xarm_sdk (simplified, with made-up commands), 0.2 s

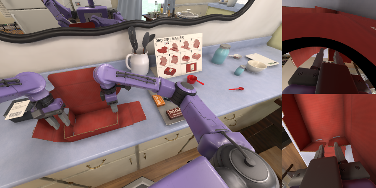R 504 -51 82, -3 0 -100, 99 -11 -3, 36. L 497 196 96, -26 -4 -97, -11 -99 7, 35. Base. Camera 121 -34 555, 63 -29 -72, -42 -91 0
right.set_servo_cartesian([504.3, -50.6, 82.4, -178.3, 0.2, 83.5])
right.set_gripper_position(322)
left.set_servo_cartesian([496.8, 195.6, 95.6, 176.0, 14.5, -7.2])
left.set_gripper_position(319)
base.move(0.0, 0.0, 0.0)

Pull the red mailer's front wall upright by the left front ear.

right.set_servo_cartesian([506.5, -48.6, 71.5, -180.1, -0.1, 83.6])
right.set_gripper_position(286)
left.set_servo_cartesian([505.1, 211.8, 143.0, 168.9, 9.8, -7.7])
left.set_gripper_position(306)
